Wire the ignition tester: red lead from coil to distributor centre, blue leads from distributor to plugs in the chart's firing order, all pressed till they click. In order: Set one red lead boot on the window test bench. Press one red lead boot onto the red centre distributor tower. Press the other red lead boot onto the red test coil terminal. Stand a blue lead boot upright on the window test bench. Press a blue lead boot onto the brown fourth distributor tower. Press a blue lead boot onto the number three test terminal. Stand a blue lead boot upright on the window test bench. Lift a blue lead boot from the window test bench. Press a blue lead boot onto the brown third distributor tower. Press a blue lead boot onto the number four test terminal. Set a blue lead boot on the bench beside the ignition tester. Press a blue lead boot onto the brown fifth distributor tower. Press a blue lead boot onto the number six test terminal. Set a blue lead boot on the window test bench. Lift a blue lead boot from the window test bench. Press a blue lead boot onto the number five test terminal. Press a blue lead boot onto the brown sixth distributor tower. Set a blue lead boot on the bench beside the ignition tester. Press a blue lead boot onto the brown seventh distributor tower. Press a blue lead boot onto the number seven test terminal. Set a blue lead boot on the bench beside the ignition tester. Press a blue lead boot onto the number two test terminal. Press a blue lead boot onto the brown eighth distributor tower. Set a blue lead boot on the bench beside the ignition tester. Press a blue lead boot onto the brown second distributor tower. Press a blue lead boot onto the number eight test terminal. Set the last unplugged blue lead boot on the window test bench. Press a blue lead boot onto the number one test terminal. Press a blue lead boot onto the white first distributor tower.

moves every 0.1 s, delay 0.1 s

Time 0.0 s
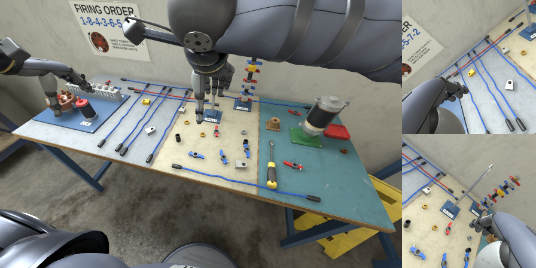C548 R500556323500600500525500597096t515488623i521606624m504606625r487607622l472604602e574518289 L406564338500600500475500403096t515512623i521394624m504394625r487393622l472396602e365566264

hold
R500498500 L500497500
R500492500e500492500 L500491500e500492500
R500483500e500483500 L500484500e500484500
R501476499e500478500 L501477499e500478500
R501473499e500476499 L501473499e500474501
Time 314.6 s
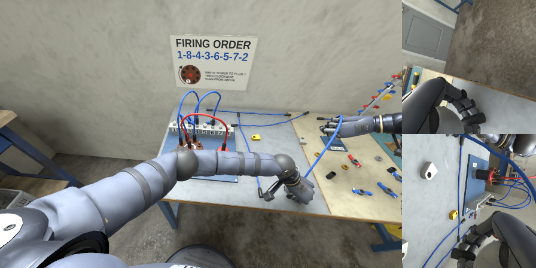C548 R628613356487561578405513473010t515531625i524555626m506556625r490543556l478542551e612580265 L587651303520593532425494566009t515468625i524443626m506445625r491460558l479460553e483593303

Lr499499499
hold
Lr499499499l500499499
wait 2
R496498501 L498492501500499500500r500498499
R492496503501501501500 L496484502501499500500
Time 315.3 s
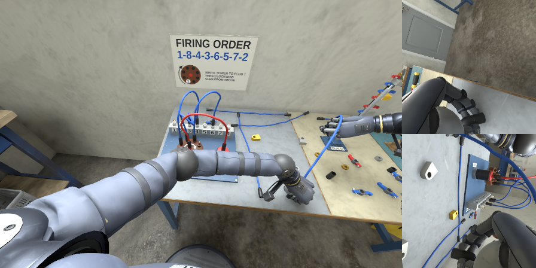C548 R627613356487561578405513473010t515531625i524555626m506556625r490543556l478542551e612580265 L587650303520593532425494566009t514468625i524443626m506445625r490458556l478458551e483593303

R488493504501502501500 L491475504501498499500
R485491504501502501500 L486469505501497498500
R481488504502502501500 L480462509503495498500e477479524
R478486505502503502500 L475459511503493498500e473470528
R478486504 L470459513504492497500e468474525
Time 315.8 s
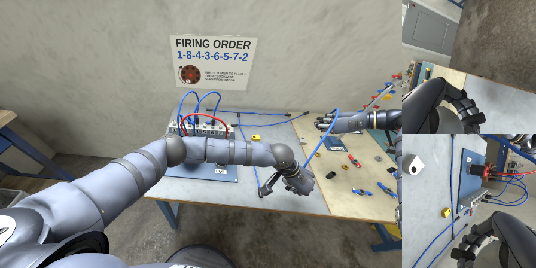C548 R618607359489559580403511478010t515531624i524555626m506556625r490543556l478542551e611586261 L577630308521590538419494558009t514468625i524443626m506445625r490457556l478458551e472584314

R478486502501502502500 L465462515504491497500
R479485501 L462465517505490497500
R480485500500501501500 L461467518505490497500
R479486499 L461468518505489497500
R478486499499500501500 L461468519506489498500e464494506
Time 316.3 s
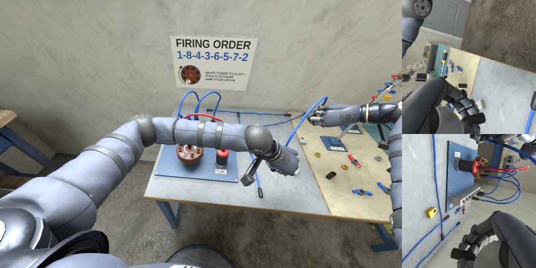C548 R608600359490558580403510480010t515531624i524555626m506556625r490543556l478542551e610590259 L558613316519585549410495543009t514468625i524443626m506445625r490457556l478458551e452577322

R476485498 L462468520505489498500e467493504
R472483497499499501500 L464466521504489498500
R468482496498498502500 L466464522503488499500
R465480495497497502500 L469462522502488500500
R463478494497497501500 L471461523501489500500
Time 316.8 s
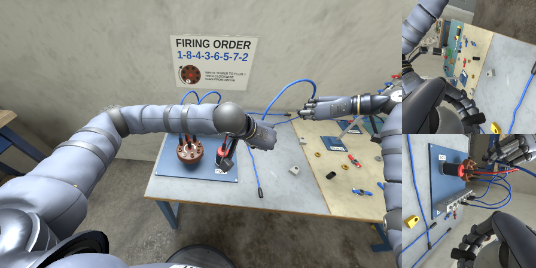C548 R592591358486561578403507478010t515531624i524555626m506556625r490543556l478542551e609592260 L539594328510581558403495523009t514468625i524443626m506445625r490457556l478458551e436570324

R461477493497498501500 L472460523501490500500
R462476492496498501500 L472460523502490500500
R464475491496499501500 L470461522502490500500
R467474491497500500500 L468464522503490500500
R469475491497501500500 L465466522504491500500
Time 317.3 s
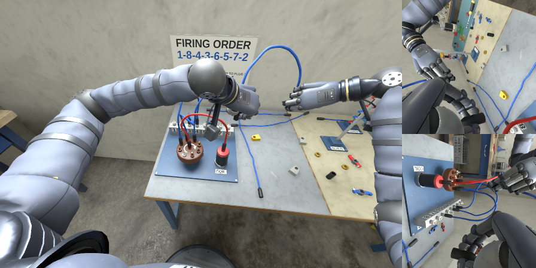C548 R572578354485566574403505475010t515531624i524555626m506556625r490543556l478542551e606590265 L523573341499579561400496504009t514468625i524443626m506445625r490457556l478458551e425558324

R469476492497501501500 L463471522504491500500
R466481493496501501500 L462477522505491500500
R464488497497502501500 L464489519505492500500
R464497500498502501500 L468501516504493500500
R464506503498502500500 L474516512503494500500
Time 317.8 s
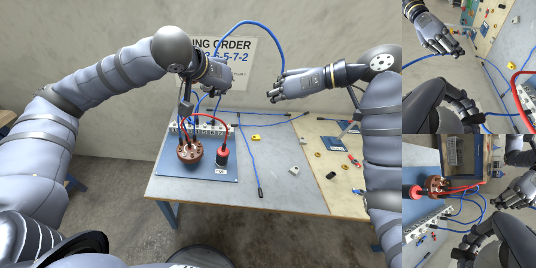C548 R554570351486570570402502479010t515531624i524555626m506556625r490543556l478542551e601588272 L503564352490574567401497489009t514468625i524443626m506445625r490457556l478458551e411555320

R465514506 L480527508503496501500
R468521509500501500500 L487539502502498501500e483516489
R470526511500501501500 L492545499
R472529513500501501500 L496547497500499500500
R473530514500501500500 L497547496
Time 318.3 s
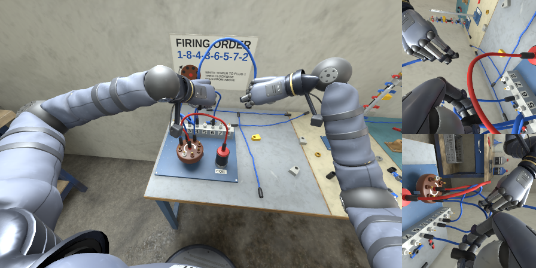C548 R537581356488571569402502481010t515531624i524555626m506556625r490543556l478542551e592593275 L496584353487572568401496485009t514468625i524443626m506445625r490457556l478458551e402565314

R473529515 L498544497
R472529516500501500500 L498541497
R472529518e483505505 L499536497
R474528518e489500505 L499532497
R477526518501501500500e488499506 L499526498
